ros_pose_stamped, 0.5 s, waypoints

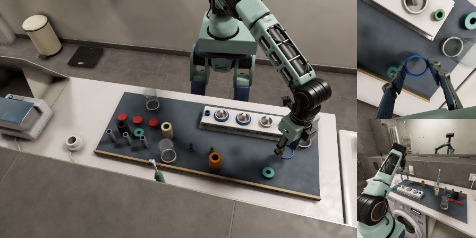R 595 280 89, 2 0 -100, -66 75 -1, 58. Base. Camera 1085 81 914, -55 -19 -81, -20 97 -9
pose: {position: {x: 0.5953, y: 0.2796, z: 0.0890}, orientation: {x: -0.354, y: 0.935, z: -0.001, w: 0.010}}
gripper: {position: 0.0576}
base: {forward: 0.0000, left: 0.0000, turn_left: 0.000}

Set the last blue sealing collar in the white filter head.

pose: {position: {x: 0.4929, y: 0.2277, z: 0.1208}, orientation: {x: -0.355, y: 0.935, z: 0.000, w: 0.003}}
gripper: {position: 0.0525}
base: {forward: 0.0000, left: -0.0001, turn_left: 0.000}
